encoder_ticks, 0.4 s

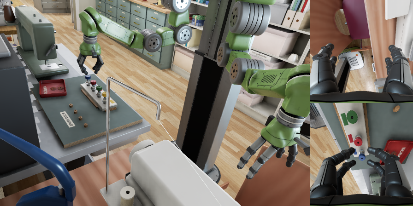R joints 11 -18 84 51 104 156 109, 471 -311 150, -3 -14 -99, 98 -19 0, 29, tips 19 -22 147, 18 22 147, -18 22 146, -18 -23 146. L joints 53 -17 95 37 114 155 -135, 332 526 181, 0 0 -100, 96 -28 0, 126, tips 18 74 147, 18 -74 147, -18 -74 147, -18 74 147. Torso joints 668. Base. Camera 904 659 625, -58 -63 -52, -78 61 12
2178,1839,3000,2627,3234,3822,3286,29,19,-22,147,18,22,147,-18,22,146,-18,-23,146,2647,1852,3134,2472,3346,3811,516,126,18,74,147,18,-74,147,-18,-74,147,-18,74,147,668,0,0,2048

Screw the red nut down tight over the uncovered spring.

2180,1975,3058,2452,3176,3884,3224,29,19,-22,147,18,22,147,-18,22,146,-18,-22,146,2647,1851,3135,2472,3346,3811,516,126,18,74,147,18,-74,147,-18,-74,147,-18,74,147,668,0,0,2048
